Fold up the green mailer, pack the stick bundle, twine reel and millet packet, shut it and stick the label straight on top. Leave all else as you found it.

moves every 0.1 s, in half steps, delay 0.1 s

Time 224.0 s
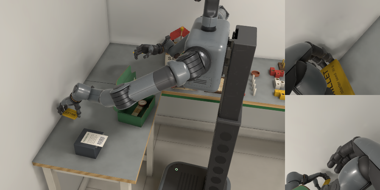C538 R497732641458507410410488541035t517521624i526572625m506572624r485573621e613686676 L403780566500600500589500454079t516499623i528404625m506403624r483404621e480695493

hold
hold
L500462500e494476487
L500432500e489456477
L500446498
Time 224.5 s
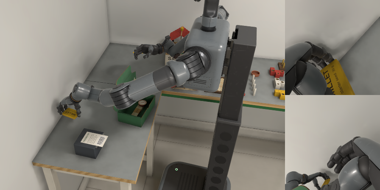C538 R496732641458507410410488541035t517521624i526572625m506572624r485573621e613686676 L403777566500600500589500454079t516499623i528404625m506403624r483404621e479693492

L502482500
hold
Lt502484501r500502500
hold
hold
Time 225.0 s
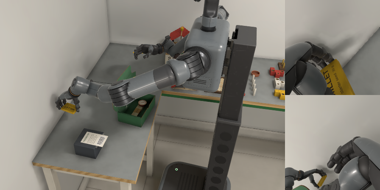C538 R496732641458507410410488541035t517521624i526572625m506572624r485573621e613686676 L402770566500600500589500454079t516499623i528404625m506403624r483404621e478689489

B496500500
B484500500
B468500500
B455500500
B449500500
